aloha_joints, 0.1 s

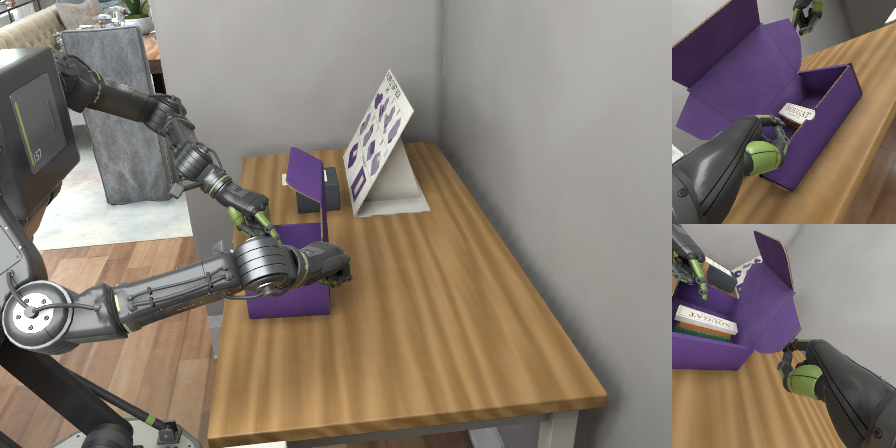R joints 40 36 -27 74 88 -58 -52, 596 -208 119, 21 30 -93, 55 75 36, 0, tips 33 78 94, 29 110 121, 6 40 64, -10 38 59, -22 37 55. L joints 44 47 -77 119 11 -53 60, 447 92 59, 21 -11 -97, -87 42 -24, 0, tips 32 -80 90, 29 -110 121, 5 -40 64, -10 -38 59, -22 -37 54. Torso joints 459. Base. Camera 621 -1114 701, 0 89 -45, 100 -3 -6
[0.777, 0.822, -1.343, 2.080, 0.199, -0.922, 1.049, 0.00, 0.032, -0.080, 0.090, 0.029, -0.110, 0.121, 0.005, -0.040, 0.064, -0.010, -0.038, 0.059, -0.022, -0.037, 0.054, 0.695, 0.624, -0.477, 1.285, 1.529, -1.020, -0.904, 0.00, 0.033, 0.078, 0.094, 0.029, 0.110, 0.121, 0.006, 0.040, 0.064, -0.010, 0.038, 0.059, -0.022, 0.037, 0.055, 0.459, 0.000, 0.000, 0.000]

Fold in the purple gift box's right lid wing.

[0.769, 0.811, -1.355, 2.060, 0.192, -0.930, 1.044, 0.00, 0.033, -0.071, 0.100, 0.029, -0.111, 0.121, 0.005, -0.040, 0.064, -0.010, -0.037, 0.059, -0.022, -0.037, 0.055, 0.694, 0.622, -0.475, 1.280, 1.533, -1.021, -0.915, 0.00, 0.033, 0.078, 0.094, 0.029, 0.110, 0.121, 0.006, 0.040, 0.064, -0.010, 0.038, 0.059, -0.022, 0.037, 0.055, 0.459, 0.000, 0.000, 0.000]
